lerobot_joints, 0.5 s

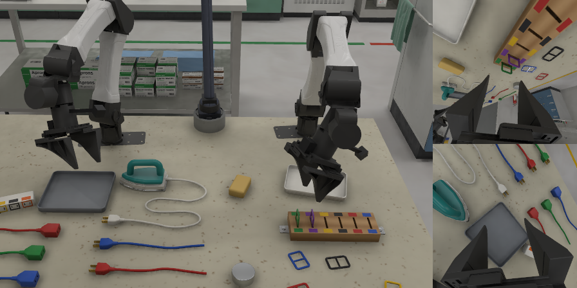R joints -25 -25 135 47 71 100, 331 -318 120, 48 14 -86, 77 -53 35, 75. L joints 8 21 84 61 66 -65, 461 212 106, 17 -44 -88, 97 25 6, 60. Camera 1276 -74 813, -82 6 -57, 7 100 0
{"right_j1.pos": -24.6, "right_j2.pos": -25.4, "right_j3.pos": 134.6, "right_j4.pos": 46.8, "right_j5.pos": 71.0, "right_j6.pos": 99.7, "right_grip.pos": 100, "left_j1.pos": 7.7, "left_j2.pos": 20.7, "left_j3.pos": 83.9, "left_j4.pos": 61.0, "left_j5.pos": 65.6, "left_j6.pos": -65.4, "left_grip.pos": 80}

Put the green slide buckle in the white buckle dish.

{"right_j1.pos": -24.6, "right_j2.pos": -25.4, "right_j3.pos": 134.6, "right_j4.pos": 46.8, "right_j5.pos": 71.0, "right_j6.pos": 99.7, "right_grip.pos": 100, "left_j1.pos": 8.4, "left_j2.pos": 21.8, "left_j3.pos": 83.9, "left_j4.pos": 62.7, "left_j5.pos": 64.6, "left_j6.pos": -84.6, "left_grip.pos": 76}
